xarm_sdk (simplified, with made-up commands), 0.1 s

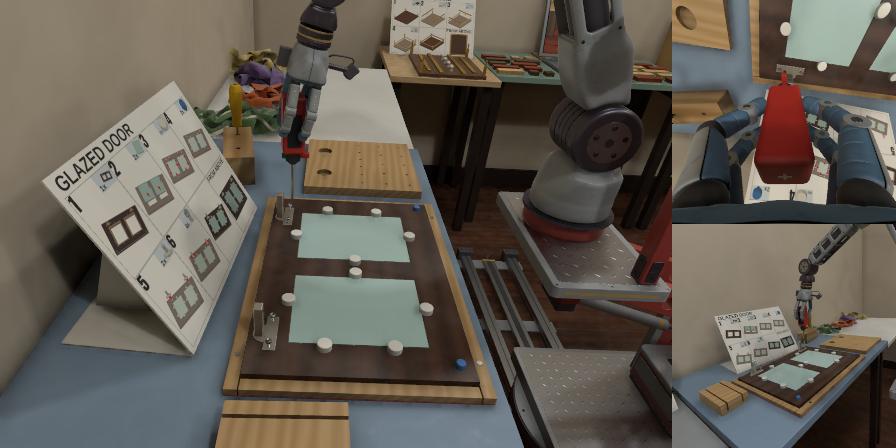R 861 9 1029, 22 2 -98, -16 99 -1, 35, tips 18 -25 146, 18 26 146, -18 26 146, -18 -24 146. Base. Camera 800 875 1356, -3 -85 -53, -100 0 5
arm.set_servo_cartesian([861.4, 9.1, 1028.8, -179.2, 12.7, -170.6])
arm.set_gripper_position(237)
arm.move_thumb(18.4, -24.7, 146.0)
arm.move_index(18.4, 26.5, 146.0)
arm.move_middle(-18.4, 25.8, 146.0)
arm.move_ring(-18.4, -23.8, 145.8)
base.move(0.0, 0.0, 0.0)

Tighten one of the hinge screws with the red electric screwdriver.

arm.set_servo_cartesian([860.9, 9.5, 1027.3, -179.4, 12.7, -170.6])
arm.set_gripper_position(136)
arm.move_thumb(18.0, 4.1, 133.1)
arm.move_index(18.4, -14.4, 126.1)
arm.move_middle(-18.4, -14.0, 126.1)
arm.move_ring(-18.4, 14.7, 126.9)
base.move(0.0, 0.1, 0.0)
